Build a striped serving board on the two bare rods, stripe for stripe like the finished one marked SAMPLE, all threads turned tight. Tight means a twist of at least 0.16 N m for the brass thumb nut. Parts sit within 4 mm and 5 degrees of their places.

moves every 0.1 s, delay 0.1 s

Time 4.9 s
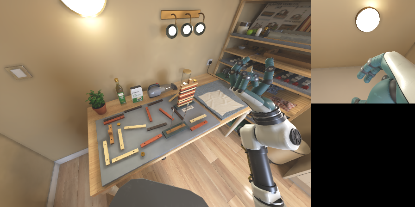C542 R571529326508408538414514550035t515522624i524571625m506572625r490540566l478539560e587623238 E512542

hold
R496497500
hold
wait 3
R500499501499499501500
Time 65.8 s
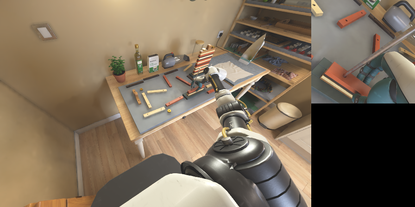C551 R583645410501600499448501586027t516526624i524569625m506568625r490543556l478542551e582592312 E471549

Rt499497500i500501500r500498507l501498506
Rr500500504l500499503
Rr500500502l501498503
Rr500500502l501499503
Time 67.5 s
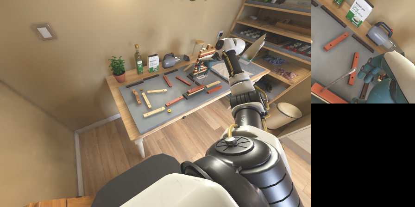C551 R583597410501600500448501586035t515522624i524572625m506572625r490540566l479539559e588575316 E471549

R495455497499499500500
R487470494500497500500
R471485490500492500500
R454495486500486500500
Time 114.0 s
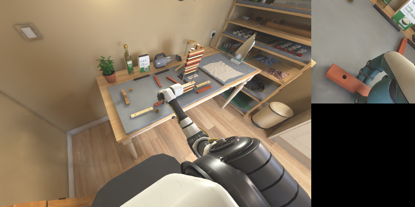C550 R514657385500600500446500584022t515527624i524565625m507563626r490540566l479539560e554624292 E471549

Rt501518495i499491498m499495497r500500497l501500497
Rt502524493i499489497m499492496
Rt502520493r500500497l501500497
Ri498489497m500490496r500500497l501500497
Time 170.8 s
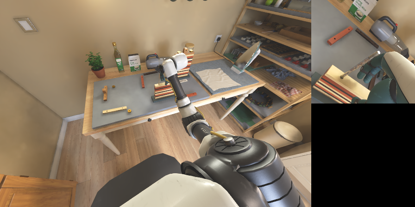C551 R518614393502600501465500594034t515522624i524571625m506572625r490540566l478539559e552612309 E471549

R517496456
R521508462500499500500
R524519474499497500500
R528526486499495500500
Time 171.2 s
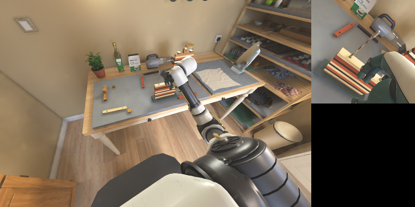C550 R526614378502600502465499594035t515522624i524571625m506572625r490540566l478539559e576609300 E471549

R531529494499494501500
R536532503499494501500
R542535514499496501500
R546537526500499501500
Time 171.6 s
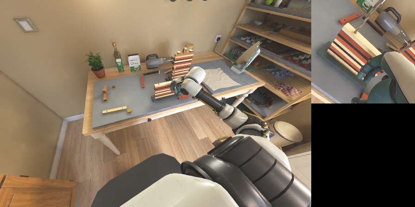C550 R538626377502600500458501591035t515522624i524571625m506572625r490540566l478539559e602585294 E471549

R547537535501504501500
R544535539501507501500
R541533541500507501500
R534526536500505500500
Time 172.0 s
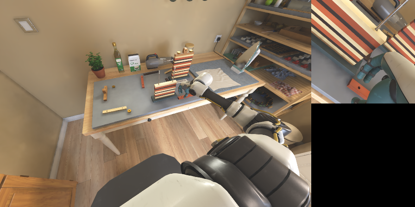C550 R556640390500600500462500593035t515522624i524571625m506572625r490540566l478539559e597594294 E471549

R525518528500504500500
R515510518
hold
R501499501501500499500
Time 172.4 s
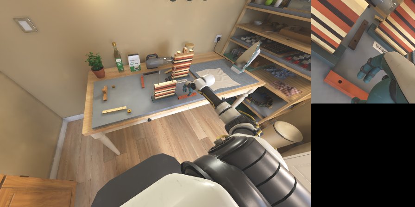C551 R565647400499600499466500594035t515522624i524571625m506572625r490540566l478539559e589599299 E471549

hold
R500498499
R500500499
R499506500
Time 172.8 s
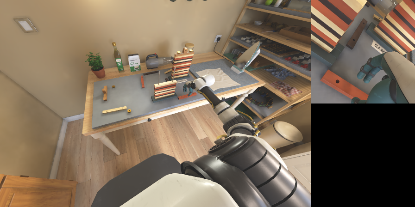C551 R565647400500600500466500594035t515522624i524571625m506572625r490540566l478539559e589599299 E471549

R499512500
R498516500500501500500
R499516499t500506500i500495500m500494500
R499512499t500502500i499500500m500499500
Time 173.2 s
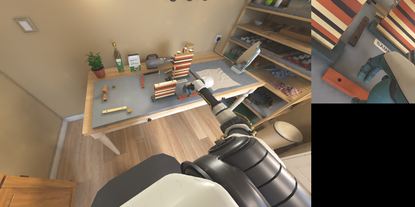C551 R565653401500600500467500594035t515522624i524571625m506572625r490540566l478539559e585603299 E471549

R500509499t500509499i499497500m500496499r500500499l500500499
R499504499t500504500i500496500m500495500r500500501l500500501
R499501499i500496500m500496500
Rt500502500i500496500m500496500r500500501
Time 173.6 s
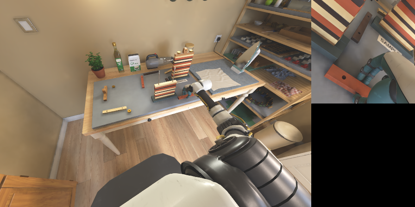C551 R565656401500600500467500594022t515529624i524567625m506566625r490540566l478539559e584604298 E471549

Rt500503500i500496500m500495500
Ri500496500
Rt500499500i500498500m500501500
Rt501508498i500498499m500497498r500500499l501500499
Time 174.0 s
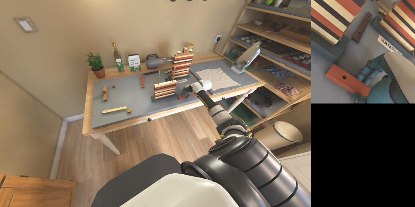C551 R565656401500600500467500594020t515528625i524563625m507564625r490540566l478539560e584604298 E471549

Rt501516495i499494498m499493497r500500497l501500497
Rt502522493i499491497m499490496
Rr500500497l501500497
Ri498490497m500490496r500500497l501500497
Ri498490497r500500497
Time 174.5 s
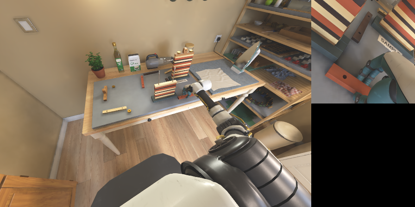C551 R565657401500600500467500594017t515531624i524563625m506563625r490540563l479539557e584604298 E471549

Rr500500497l500500498
Rr500500497l500500498
hold
Rr500501497l500501498
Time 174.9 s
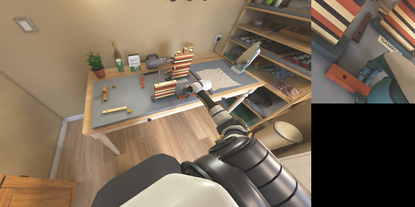C551 R565657401500600500467500594017t515531624i523563625m507563625r491540558l479540553e584604298 E471549

R500498499
hold
Rr499501499l500501499
R500498500
hold
Rr500502499l500501499
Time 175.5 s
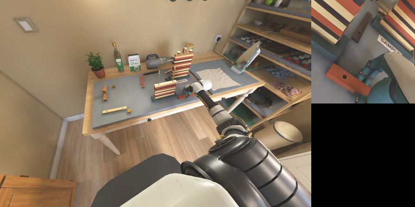C551 R565657401500600500467500594017t515531624i523563625m507563625r490542557l478541551e584604299 E471549

hold
R499492498
R499481498
R499463498
R499445498
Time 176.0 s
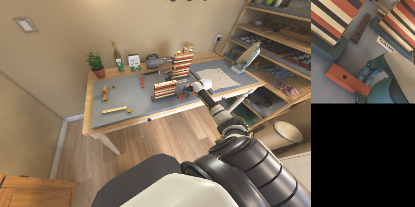C551 R565653401500600500467500594017t515531624i523563625m507563625r490543556l478542551e587601299 E471549

R496433497
R493428496
R488428494
R484427493
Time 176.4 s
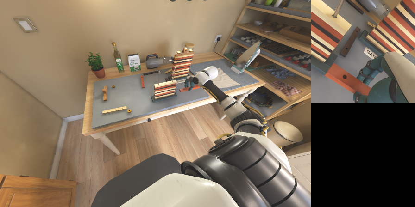C551 R563628400500600500467500594017t515531624i523563625m507563625r490543556l478542551e597586301 E471549

R479430490500501500500
R473433488
R465438486
R457444485
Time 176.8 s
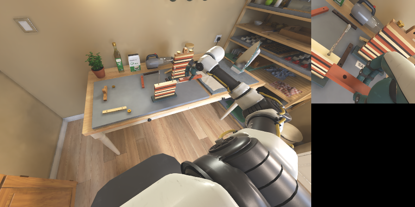C551 R555602397500600501468499595017t515531624i523563625m507563625r490543556l478542551e597579306 E471549

R450454488
R446466492
R443477498499498500500
R443486508
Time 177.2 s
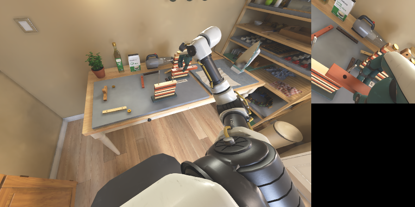C551 R537586393500600501468499595017t515531624i523563625m507563625r490543556l478542551e568593320 E471549

R445493517
R456498519
R469499516500501499500
R485499508
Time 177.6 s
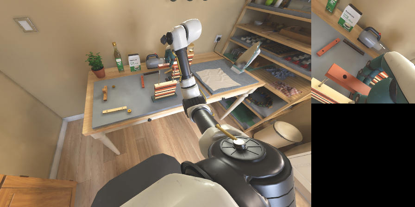C551 R519583399500600500467500594017t515531624i523563625m507563625r490543556l478542551e540594326 E471549

hold
hold
hold
hold
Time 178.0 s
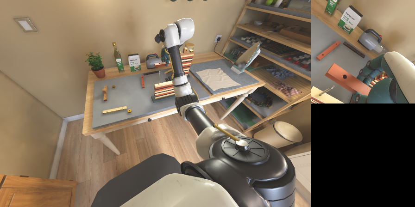C551 R516584400500600500468500595017t515531624i523563625m507563625r490543556l478542551e537594326 E471549

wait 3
R499498498
hold
hold
R499499498
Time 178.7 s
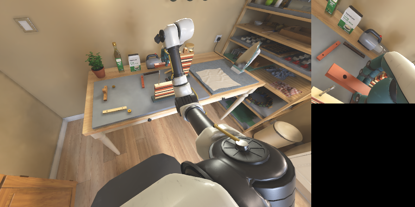C551 R516584400500600500468500595017t515531624i523563625m507563625r490543556l478542551e537594326 E471549

R500505494501499500500
R501511490501498500500
R502513491501498500500
R501510495
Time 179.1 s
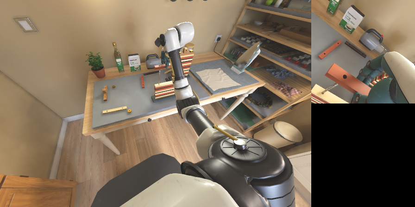C551 R516587398500600501466499594017t515531624i523563625m507563625r490543556l478542551e540598324 E471549

R500508498
R499506499
R499506499
R499505499
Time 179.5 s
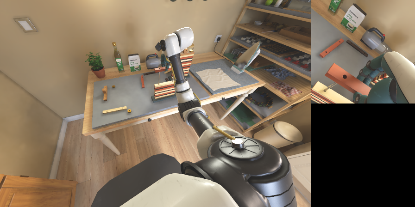C551 R516591398500600501466499594017t515531624i523563625m507563625r490543556l478542551e541600323 E471549

hold
R500500498
hold
hold
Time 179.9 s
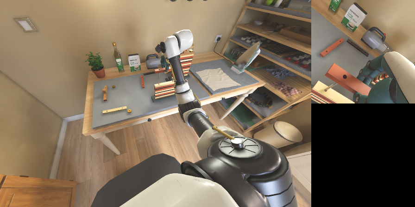C551 R516592398500600501466499594017t515531624i523563625m507563625r490543556l478542551e542601322 E471549

hold
hold
hold
R500497499
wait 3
R499498499499500500500
R499501500497500499500
R499517500
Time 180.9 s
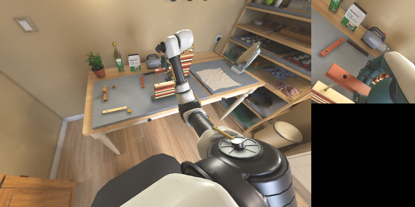C551 R517592398500600499466501594017t515531624i523563625m507563625r490543556l478542551e541600323 E471549

R499532499
R499529498
R500512498
hold
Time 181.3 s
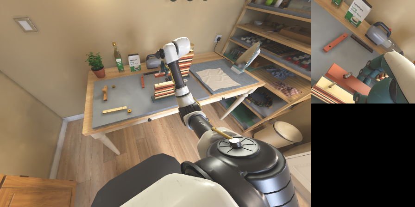C551 R516602398501600498466502594017t515531624i523563625m507563625r490543556l478542551e543604319 E471549

hold
R499498499
R499505498
R499517497502500501500
R500529497
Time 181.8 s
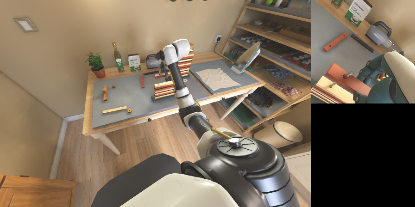C551 R516603398501600498466502594017t515531624i523563625m507563625r490543556l478542551e544606317 E471549

R500532497502500501500
R500528498
R499522498
R499513499t500510497i500495498m499495498
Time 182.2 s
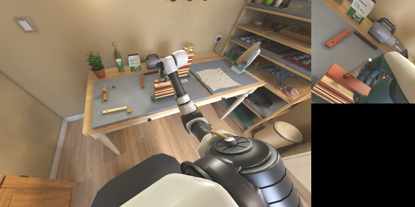C551 R516615398500600500466499594017t515531624i523563625m507563625r490543556l478542551e547611312 E471549

Rt499500500i500499500m500499500
Rt500498500i500502500m500502500
Rt500496500i500504500m501504500
Rt500495500i500507500m500507500r500499502l500499501
